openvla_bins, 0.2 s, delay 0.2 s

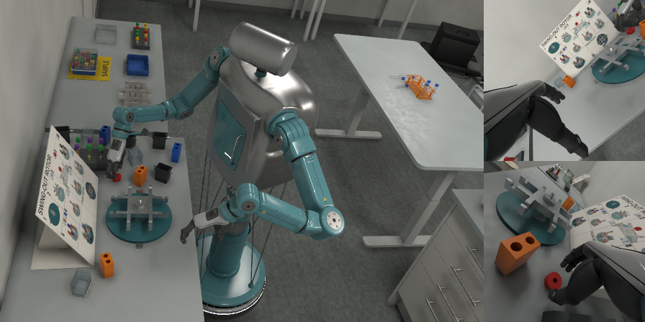R -490 40 1813, -18 74 64, -20 61 -77, 49, tips 15 15 124, 21 79 125, 4 79 125. L -123 238 1441, -18 74 64, 97 4 23, 96, tips 15 10 124, 21 -102 125, 4 -103 125. Base. Camera 1329, 18 -75 -64

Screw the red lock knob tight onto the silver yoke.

127 128 128 128 128 128 131 128 128 128 128 128 128 128 128 128 128 128 128 128 128 128 255 128 128 128 128 128 128 128 128 128 128 128 128
